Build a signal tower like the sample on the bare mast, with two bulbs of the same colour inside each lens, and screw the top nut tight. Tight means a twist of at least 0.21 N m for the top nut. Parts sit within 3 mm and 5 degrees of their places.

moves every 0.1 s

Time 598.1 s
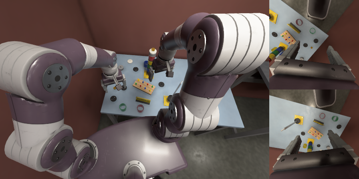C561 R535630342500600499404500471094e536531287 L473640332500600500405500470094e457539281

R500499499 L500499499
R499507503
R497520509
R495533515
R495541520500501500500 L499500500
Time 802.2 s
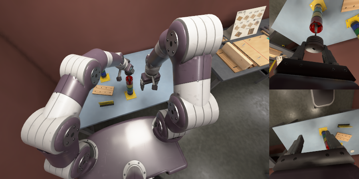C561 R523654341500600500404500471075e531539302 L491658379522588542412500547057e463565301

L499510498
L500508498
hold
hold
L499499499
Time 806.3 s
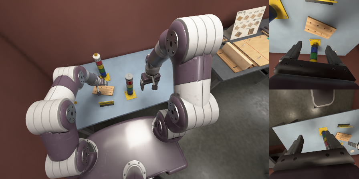C561 R523654341500600500404500471075e531539302 L430700376496591542400501490082e439588312

L463540505500490501500
L463539505502490501500
L464540504502491501500
L464539504503491501500
L464539503503492501500
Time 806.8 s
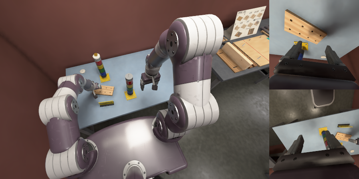C561 R524654341500600500404500471075e531539301 L411721379489590542403500474082e429609318

L465536503504493501500
L469532502504494502500
L477523501504495502500
L486514501503497501500
L493506500
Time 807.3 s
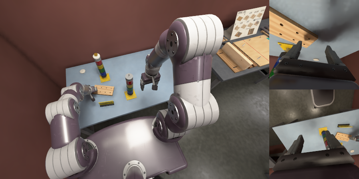C561 R524654341500600500404500471075e532539301 L399735380484588545406500466082e423628315

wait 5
L501499499
hold
L501499499
hold
hold
hold
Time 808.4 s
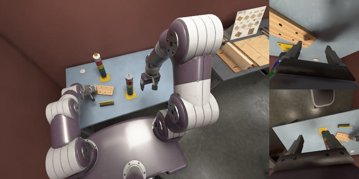C561 R524654341500600500404500471075e532539302 L399735380484588545406500466082e423629315

B505501500
B514503500
B524505500
B533507500
B541508500
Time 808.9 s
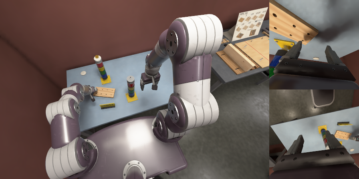C561 R523654341500600500404500471075e531539303 L398734381484588546406500466082e422629317

B549510500
B555511500
B559512500
B562513500
B563514500
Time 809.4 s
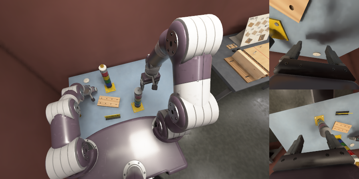C561 R523654341500600500404500471075e531539302 L399735380484588545406500466082e423629315

B562513500
B559512500
B556511500
B551511500
B544509500
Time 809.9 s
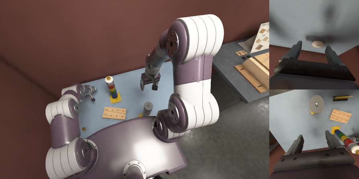C561 R524654340500600500404500471075e532539300 L399735380484588545406500466082e423629314

B536507500
B526506500
B516504500
B507501500
hold
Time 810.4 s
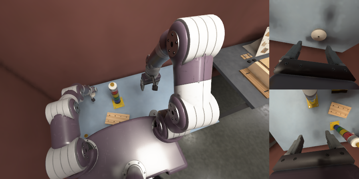C561 R524654340500600500404500471075e533539300 L400735379484588545406500466082e424628314

hold
hold
hold
hold
hold
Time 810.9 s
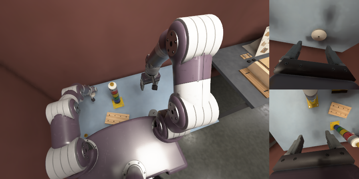C561 R524654341500600500404500471075e532539301 L399735380484588545406500466082e423629315

hold
hold
L495499495500499500500
L491499492500498500500
L492499494500498500500
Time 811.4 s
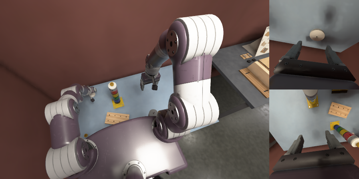C561 R523654341500600500404500471075e531539302 L397735379483588545406500465082e422629314

hold
hold
hold
hold
L500509499
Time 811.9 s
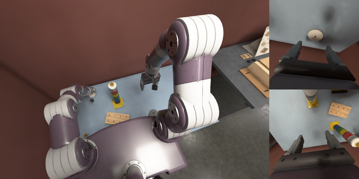C561 R524654341500600500404500471075e531539302 L396735379483588545407500464082e421629314

L500519500
L500522499
L500519500
L501515500
L501511499
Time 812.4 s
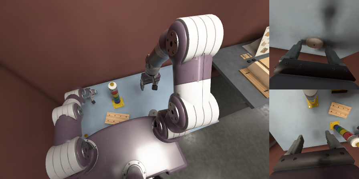C561 R524654341500600500404500471075e532539301 L396745379483588545407500464082e421638315

hold
hold
L500499500501500500460
L500500500500500500460
L500499500500500500460
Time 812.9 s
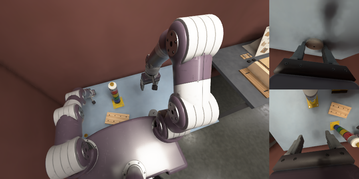C561 R524654341500600500404500471075e532539302 L396746379483588545407500464056e421640314

L501499499500500500490
L501499498500500500490
L500499498500500500490
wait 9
L502488495500499500500
L505477491500497500500
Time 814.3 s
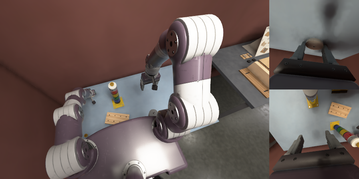C561 R524654341500600500404500471075e532539302 L396745378483588545407500464056e422638314

L510466484500494500500
L516460474500492500500
Re500500500 L519457470499492500500e513444498
L521458468499492500500
L522459469499492500500
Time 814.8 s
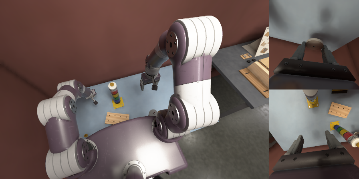C561 R524655341500600500404500471075e531540302 L404726366477587543412500452056e427613314

L524460469499492500500
L525460470499493500500
L526461470499494500500
L527461471499494500500
L528461471500494500500
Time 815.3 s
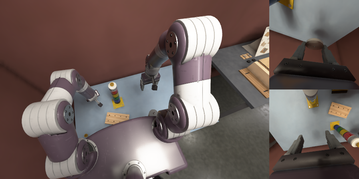C561 R523655341500600500404500471075e531540302 L418705351472588539419500442056e438588309

L529462472500495500500
L531463473499496500500
L533463475499497500500
L535464477
L536464479500499500500
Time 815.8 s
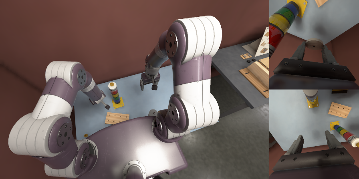C561 R523655341500600500404500471075e531540302 L435685338470588538423500437056e452568300

L538465480
L541466483
L543467487499501500500
L544468491499502500500
L545470495499502500500
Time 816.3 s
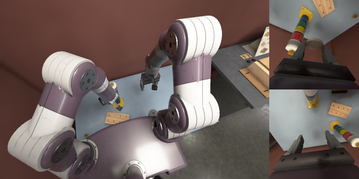C561 R523655341500600500404500471075e531540302 L456668330470587538422500437056e466551289

L544471499500502500500
L540474501500502499500
L530480501500502499500
L519487501
L509493501
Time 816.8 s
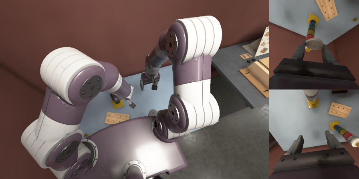C561 R523655341500600500404500471075e531540302 L474656331471588539420500440056e472544282

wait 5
L499499499
hold
hold
L499500499
B496495500
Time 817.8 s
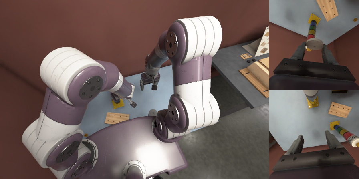C561 R523655341500600500404500471075e531540302 L474656331471588539420500440056e473544282

B488486500
B478475501
B471467501
L507498497500500501500 B465459501
B460454501
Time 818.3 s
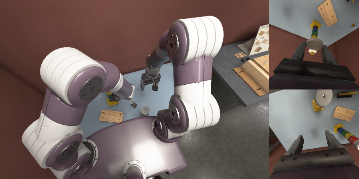C561 R524654340500600500404500471075e532540301 L475656330471588539420501440056e474544282

B458452501
L499499500 B459453501
B461455501
B464460500
B470467500
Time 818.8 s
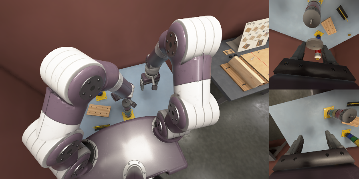C561 R523655341500600500404500471075e530540302 L474655331471588538420500440056e472544282

B478475500
B488485501
hold
hold
L496501502
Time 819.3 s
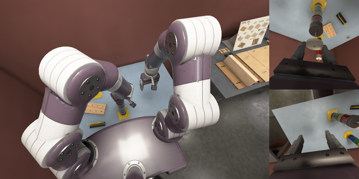C561 R522655341500600500404500471075e530540302 L474655331471588538420500440056e471544282

hold
hold
hold
hold
hold
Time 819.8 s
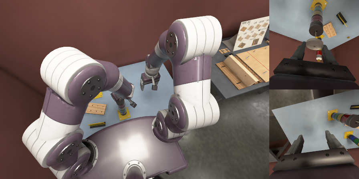C561 R523655341500600500404500471075e530540302 L474656331471588538420500440056e472544283

hold
L498500499500499500500
L499501499
L499500499500499500500
hold
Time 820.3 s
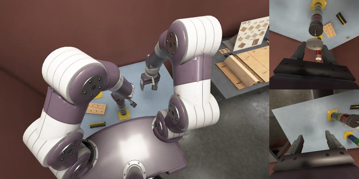C561 R523655341500600500404500471075e531540302 L474656331471588538421500439056e473544283

hold
L500500499
hold
hold
L499499499
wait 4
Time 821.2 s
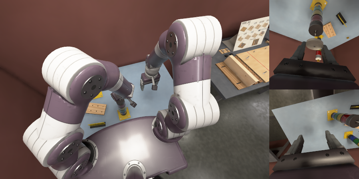C561 R523655341500600500404500471075e531540302 L474656331471588538421500439056e473544283

hold
L501507497
L503515496
L503517496
L502514497
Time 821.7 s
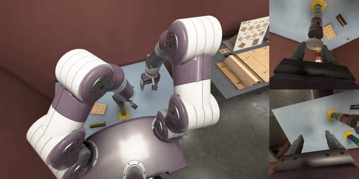C561 R523655341500600500404500471075e531540302 L475662330470588538421500439056e476548285

L500511498
L500509498
L500505499
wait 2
L499499498
hold
L499500499
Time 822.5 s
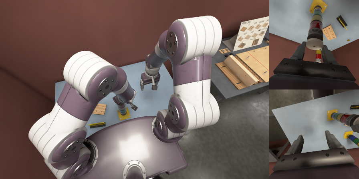C561 R523655341500600500404500471075e531540302 L475665330471588538421500439056e477551287

L499506499
L499512499
L500512499
L500509499
hold
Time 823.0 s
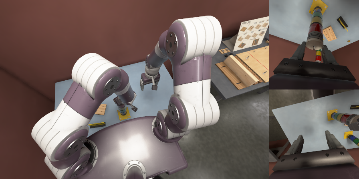C561 R523655341500600500404500471075e531540302 L475670330471588538421500439056e479554289

hold
L499500499
hold
L499500499500500500520
hold
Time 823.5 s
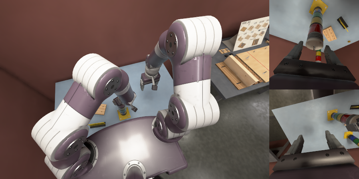C561 R523655341500600500404500471075e531540302 L475671330471588538421500439076e479555290

hold
hold
L500497498
L504487493
L506476489
L498475488499500499500
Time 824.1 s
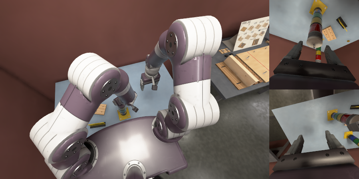C561 R523655341500600500404500471075e531540302 L477666328471588538421500439076e478551286

L486479490
L467485493498501499500
L451491496
L443498498499502499500
L442503498499502499500
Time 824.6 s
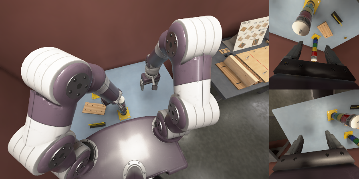C561 R523655341500600500404500471075e531540302 L459659325474589537420501441076e464543282

L443507497498502499500
L444510497498502499474
L445513497498502499500
L445516496498502499500
L446519495497501499500
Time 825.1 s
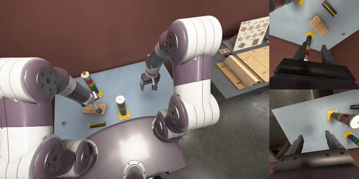C561 R523655341500600500404500471075e531540302 L430665325478591534417501444050e444547281

Re500500501 L447522495496501499500e468523498
L449524494496501498500
L450526493496500498500
L451529492495499498500
L453533491495498497500
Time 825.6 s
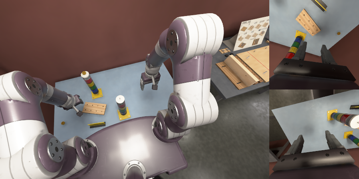C561 R523654341500600500404500471075e531539302 L403678322483595527416501445050e427560282

L455535491495498497500
L457537490494497497500
L459539489494496497500
L461541489494495497500
L463542488494494496500
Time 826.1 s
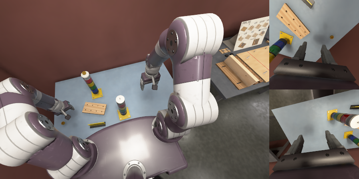C561 R524654341500600500404500471075e532539302 L381698317490598516419501441050e406578289

L465543487494493496500
L466544487494491496500
L467545487494490496500
L467545487495488496500
L467542488496486497500
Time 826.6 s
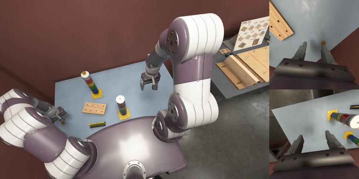C561 R524654341500600500404500471075e532539302 L362722311498600504430501428050e388602291

L467537490497485498500
L470531492498486499500
L477522495499489500500
L486513497500493501500
L493505499
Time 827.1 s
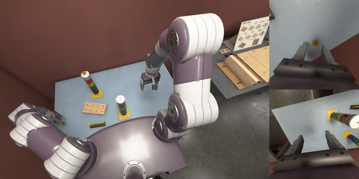C561 R524654341500600500404500471075e532539302 L349736308501600500447500415050e383622287

L499501500500499501500
L500499500
hold
hold
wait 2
L502498500
